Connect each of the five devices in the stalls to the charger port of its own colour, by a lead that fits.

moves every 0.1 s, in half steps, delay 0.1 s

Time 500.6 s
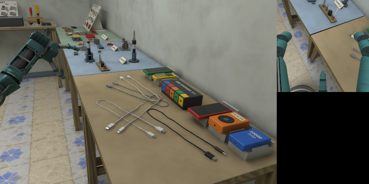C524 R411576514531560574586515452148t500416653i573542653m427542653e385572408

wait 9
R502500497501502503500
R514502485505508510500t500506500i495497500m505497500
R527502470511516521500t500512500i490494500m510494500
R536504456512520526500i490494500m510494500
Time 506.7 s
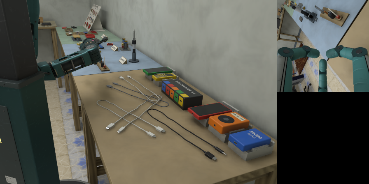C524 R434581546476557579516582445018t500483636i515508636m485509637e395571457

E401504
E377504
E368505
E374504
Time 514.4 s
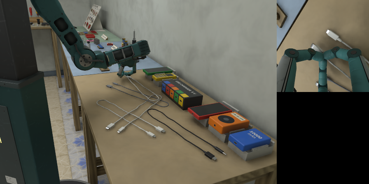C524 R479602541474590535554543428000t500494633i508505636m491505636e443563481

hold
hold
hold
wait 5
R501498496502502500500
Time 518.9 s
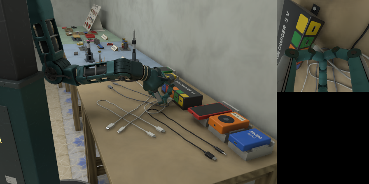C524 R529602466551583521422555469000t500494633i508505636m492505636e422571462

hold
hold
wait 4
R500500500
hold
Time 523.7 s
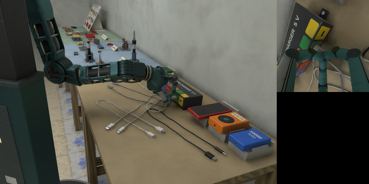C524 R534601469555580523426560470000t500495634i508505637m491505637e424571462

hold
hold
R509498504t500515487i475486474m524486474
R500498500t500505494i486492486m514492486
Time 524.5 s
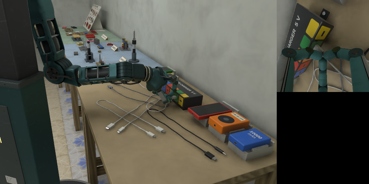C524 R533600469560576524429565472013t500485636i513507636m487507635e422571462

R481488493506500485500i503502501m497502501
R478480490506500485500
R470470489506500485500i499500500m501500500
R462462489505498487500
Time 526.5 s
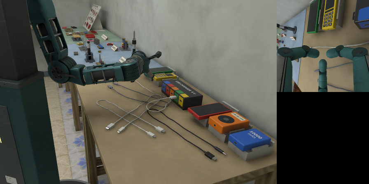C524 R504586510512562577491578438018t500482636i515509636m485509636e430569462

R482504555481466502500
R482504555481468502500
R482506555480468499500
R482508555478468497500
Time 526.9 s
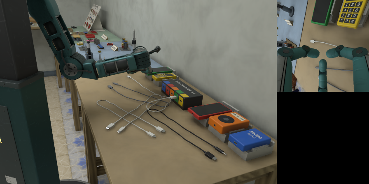C524 R499588522493573568507568427018t500482636i515509636m485509636e439566467

R483510553478470497500
R483512553479470495500
R483516553479470493500
R483520552479470493500
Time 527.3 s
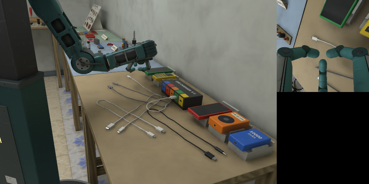C524 R496591532484583554525556421018t500482636i515509636m485509636e445564472

R483528545481470493500
R487532538485472492500
R490522522491482496500
hold
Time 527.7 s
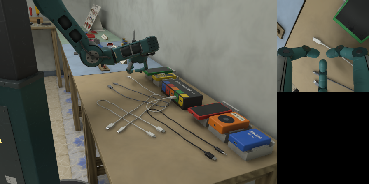C524 R492597541478590538545544422018t500482636i515509636m485509636e452559482

hold
R500498498
hold
hold
R490516516500502498500
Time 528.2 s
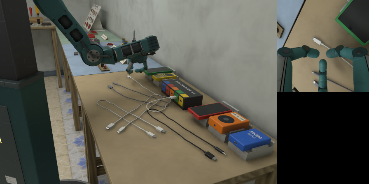C524 R492597541478590538545544422018t500482636i515509636m485509636e452558482

R480530530500504498500
R478536530500504500500
R487534521500504500500
R493530511
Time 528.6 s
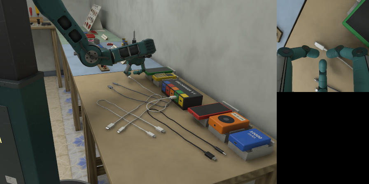C524 R489602545479590538544544421018t500482636i515509636m485509636e449560483

R497524503
R498518501
R500514502
R500508500
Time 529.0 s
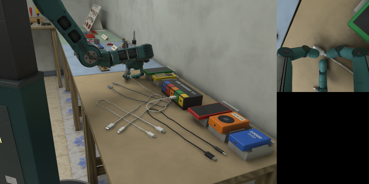C524 R488608547479590539543544421018t500482636i515509636m485509636e448560483

R500502500
Rm500500501
Rt500503500i498499501m502499501
Rt500505500i496498501m504498501
R500504500
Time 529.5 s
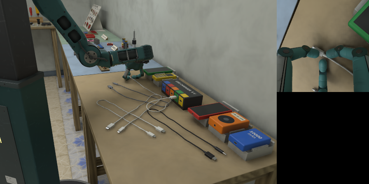C524 R488609547480590539543544421016t500484636i514508636m486508636e448560483

Rt500505500i496498500m504498500
Rt500502499i497498498m503498498
Rt500508495i489494492m511494492
Rt500513490i483490485m517490485
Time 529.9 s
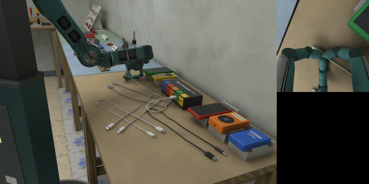C524 R488609547480590539543544421007t500489636i510506636m490506636e448560483

Rt500509494i486492489m514492489
R498502500t500505497m513493490
Rt500504498i489493491m512493491
Rt500503499i490494493m510494493
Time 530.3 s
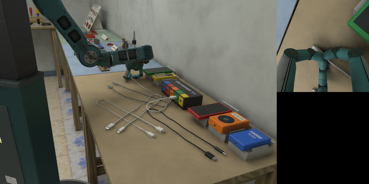C524 R488609547480590539543544421001t500494632i509505635m491505635e448560483

Rt500502500i491495494m509495494
Rt500504499i489494492m511494492
Rt500510493i481489483m519489483
Rt500516487i475486472m525485472
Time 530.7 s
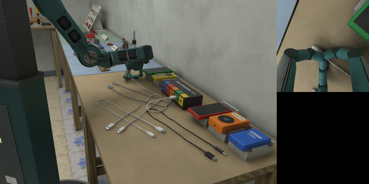C524 R488609547480590539543544421001t500494633i508505636m492505636e448560483

Ri474485472
R498502500t500516486i474485471m526485471
R498496500
R498488501
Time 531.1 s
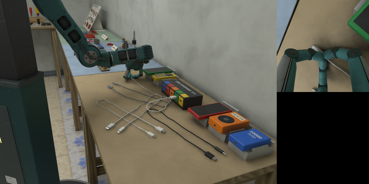C524 R488608547480590538543543421000t500494633i508505637m492505637e448560483

R500478502
R500470500
R500464500
R500464500
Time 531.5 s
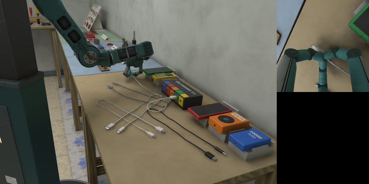C524 R488604547480590539543544421000t500494633i508505637m492505637e447561483

R500476500
hold
hold
hold
R499498498512510495500
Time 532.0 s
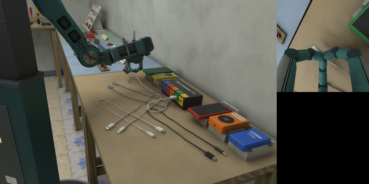C524 R488600547480590539543544421000t500494633i508505637m492505637e448560483

R499498496522520487500
R498498493526526486500
R495498495525528490500
R497500495525528492500
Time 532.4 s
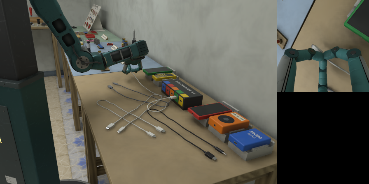C524 R488599547493584554535553422000t500494633i508505637m492505637e436567476

R499502496524528494500
R499502494524530495500
R500500492523532497500
R498500491521532497500
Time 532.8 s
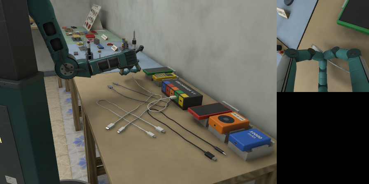C524 R488599546510573567521565427000t500494633i508505637m492505637e423571470

R498500493519532498500
R499502496518534500500
R501502494518536500500
R502502492516536500500
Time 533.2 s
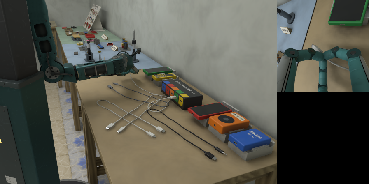C524 R489599544528563572503575434000t500494633i508505637m492505637e410572466

R502500492514536501500
R502502492512536503500
R503502495509536504500
R505502495505536505500
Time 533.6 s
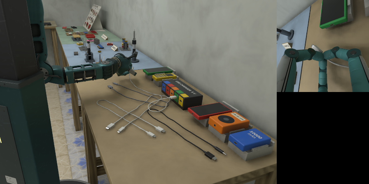C524 R490598543544557569488581442000t500494633i508505637m492505637e404572463

R507500496504538507500
R510502494502538511500
R510502494499536514500
R511500497496534516500
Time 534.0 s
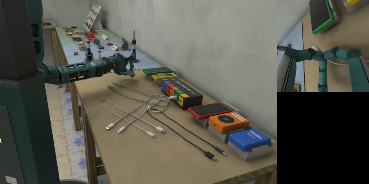C524 R492599541560559555465580452000t500494633i508505637m492505637e401572459

R513500499494534517500
R512500501491532520500
R512500501490530524500
R512502501489528526500
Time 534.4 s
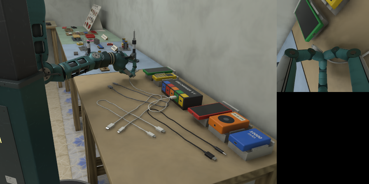C524 R494599541562570537443572459000t500494633i508505637m492505637e407572463

R514502503489526526500
R515500506489522526500
R515500506490518524500
R508500502494510515500
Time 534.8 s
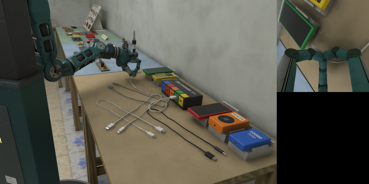C524 R497600541552583521424556466000t500494633i508505637m492505637e414572473

hold
R500500498
hold
hold
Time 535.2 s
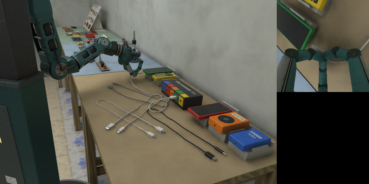C524 R498600541549586518421552468000t500494633i508505637m492505637e415572474

R505500503498502500500
R509498506
R508498508
R509498506
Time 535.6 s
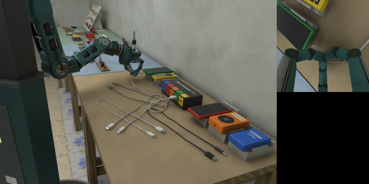C524 R499600542549586517421552468000t500494633i508505637m492505637e416571476

R508500502
R508500502
R510500502
R511500505
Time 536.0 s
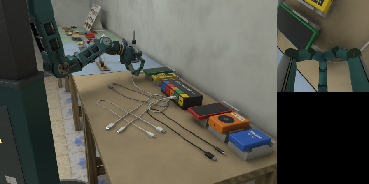C524 R500600543549586517421552468000t500494634i508505637m492505637e417571476

R511500505
R511500505
R509500504
R509498504
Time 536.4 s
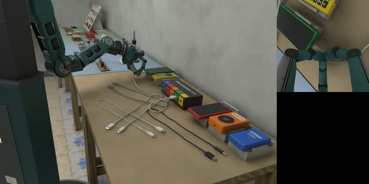C524 R503600543549586517421552468000t500494633i508505637m492505637e419571478

hold
hold
hold
R509500504
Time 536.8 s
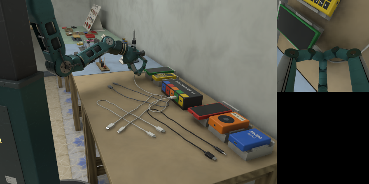C524 R503600544549586517421552468000t500494633i508505637m492505636e419571478

R513500505
R515500506
R515500506
R515500508
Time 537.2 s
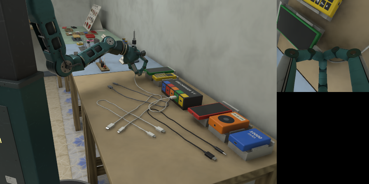C524 R504600544549586517420551468000t500494633i508505637m492505636e420570479

R518498509
hold
Rt500517486
hold
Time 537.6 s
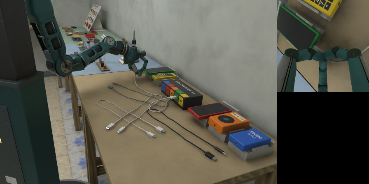C524 R504600544549586516420551468000t500494633i508505637m492505636e420570479

hold
R509498504t500514488i476486474m524486474
R500500500500500498500t500505495i487492487m513492487
R498502500501500496500t500493501i501501497m499501497
R499500498502500490500t500489503i507504500m493504500
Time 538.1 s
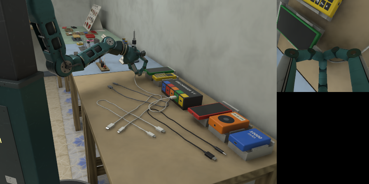C524 R504601544550585517421553468001t500493633i508505636m492505636e419571478

R495496497504500483500t500488504i508505501m492505501
R489496495507500479500t500493503m493504502
R481490495508500477500i503502501m497502501
R473480491508500475500m499500500
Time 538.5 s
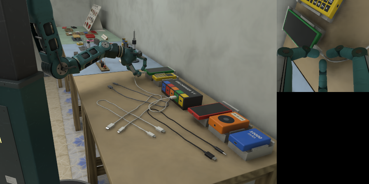C524 R502599543562576520430565471020t500482637i516509637m484509637e415572474

R467470490508500477500i499500500m501499500
R464464485509498480500
R474462471512490482500
R488466456514480483500
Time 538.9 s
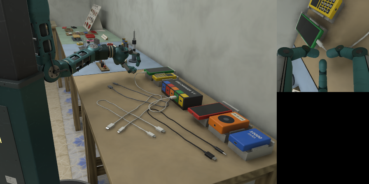C524 R496591539572564528442577474019t500482637i515509637m485509637e407572464

R505470435514480485500
R518472418514482487500
R528476410511488490500
R532482411508492492500
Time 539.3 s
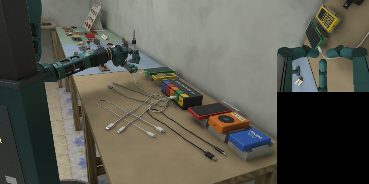C524 R499585523573553543453584475018t500482637i515509637m485509637e395571456

R537482414506494493500
R544484414501494494500
R546488414499494498500
R549488415498490500500
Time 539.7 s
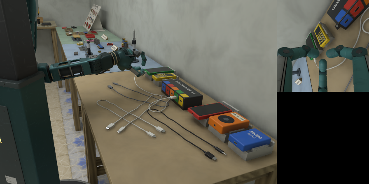C524 R506582507573550547457587475018t500482637i515509637m485509637e392571461

R550490422496482501500
R549492434493476504500
R541494457490472508500
R530496478490472508500
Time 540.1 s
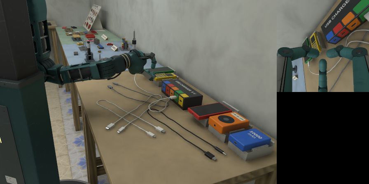C524 R516580492564553555460585466018t500482637i515509637m485509637e405572466

R515498491492482506500
hold
hold
hold
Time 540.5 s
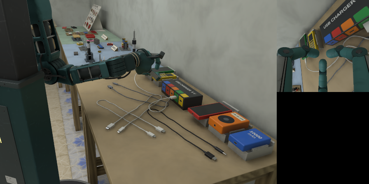C524 R519580490556558560461582458018t500482637i515509637m485509637e417572463

hold
hold
B498500495
B491500481
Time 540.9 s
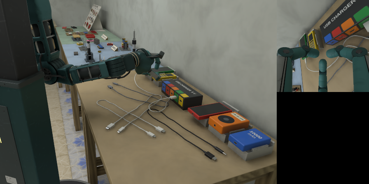C524 R519580490556558559461582458018t500482637i515509637m485509637e416572463

B483500465
R499498494 B478501459
B479500464
B485500478
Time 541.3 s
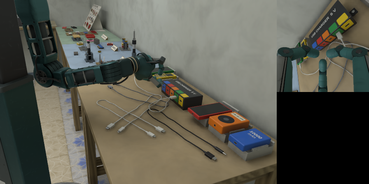C524 R521580468563558552456582463018t500482637i515509637m485509637e416572456

B494500493
hold
hold
hold
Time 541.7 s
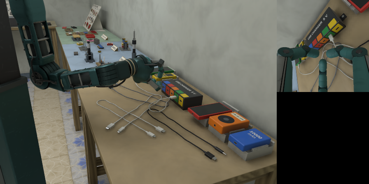C524 R521580464564558551455582463018t500482637i515509637m485509637e415572451

hold
hold
hold
hold
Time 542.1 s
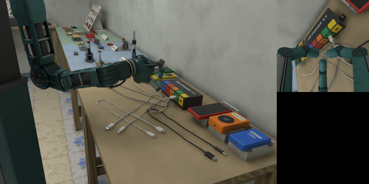C524 R521580463564558551455582464018t500482637i515509637m485509637e415572452

R500500502498502500500
R494500497488510497500
R485502493478520494500
R477502492472524494500
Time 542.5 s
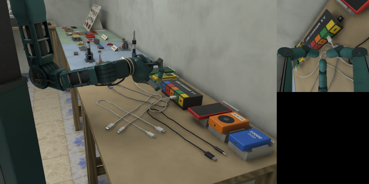C524 R520580462567560544454580462018t500482637i515509637m485509637e413572452

R475502490470526495500
R475502488470526499500
R475504486472526501500
R473504486472524503500
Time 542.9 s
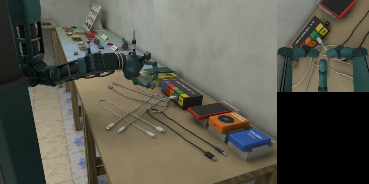C524 R514581458575565512446570454018t500482637i515509637m485509637e399572457

R473504486471524507500
R473504486473526512500
R475506484473526512500
R475506484474524516500
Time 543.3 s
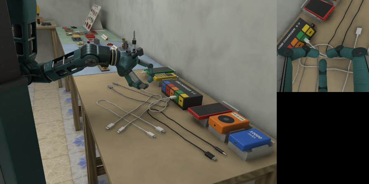C524 R508582454570570485433556452018t500482637i515509637m485509637e393571455

R476506482476524518500
R476506480478526520500
R474506480480526522500
R474506480482528526500
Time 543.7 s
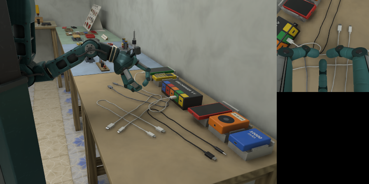C524 R503583451557574465420541456018t500482637i515509637m485509637e395571453

R474506480486526527500
R474508480489526529500
R474512480493526530500
R472512477497524530500
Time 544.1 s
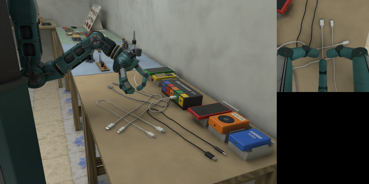C524 R496586445529580448405516473018t500482637i515509637m485509637e406572454

R472512475501524530500
R472514475503524530500
R472518475507524529500
R470522473512526527500
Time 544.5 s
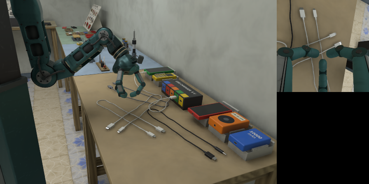C524 R490589440505584446401498488018t500482637i515509637m485509637e412572456

R470526471516526526500
R474534472518524520500
R478536474519522516500
R487524485513514509500
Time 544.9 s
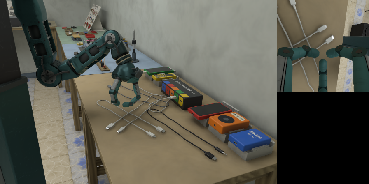C524 R482596434479589461402480507018t500482637i515509637m485509637e419572455

R496508496
hold
hold
R492514481
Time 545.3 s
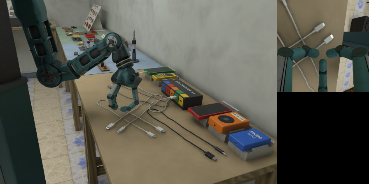C524 R482597434477590463403478508018t500482637i515509637m485509637e419571455

R483528464500498500500
R481534466
R486534477498498500500
R493530487
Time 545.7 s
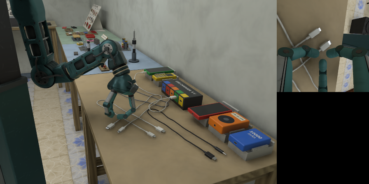C524 R478604427477590463403478507018t500482637i515509637m485509637e413572454

R498526496
R500520498
R500514498
hold
